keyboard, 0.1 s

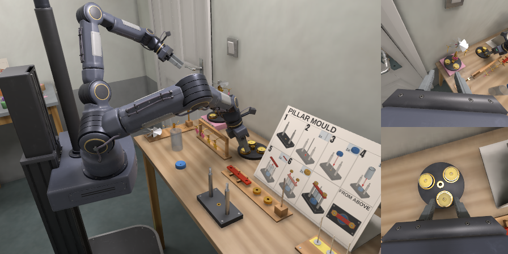R 195 654 1091, 33 94 10, 30 -1 -95, 46. L -77 391 1523, 74 66 -10, -14 0 -99, 50. Camera 699, -3 45 89, 100 6 0

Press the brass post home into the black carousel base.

R> a10 r7 w6 q1 l1
